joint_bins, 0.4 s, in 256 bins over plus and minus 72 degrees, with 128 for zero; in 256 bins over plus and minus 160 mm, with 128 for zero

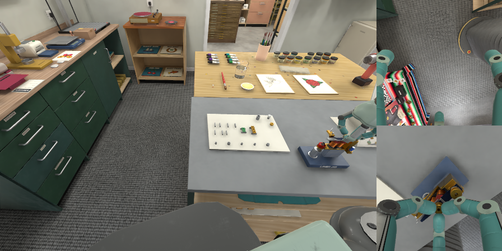R joints 61 104 -65 92 126 -98 -155, 276 -666 137, 7 -2 -100, -99 10 -7, 10, tips 0 -14 133, 11 6 133, -11 6 133. L joints 3 135 5 99 -79 110 -115, 336 443 398, 0 0 -100, 0 -100 0, 142, tips 0 82 147, 71 -41 147, -71 -41 147. Torso joints 404. Base. Head -18 45. Camera 100 -26 562, 67 -22 -71, -31 -95 0

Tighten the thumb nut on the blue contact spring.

123 129 129 129 127 133 215 0 128 128 128 128 128 128 128 128 128 128 127 128 129 128 127 130 255 128 128 128 128 128 128 128 128 128 132 128 128 128 128 128
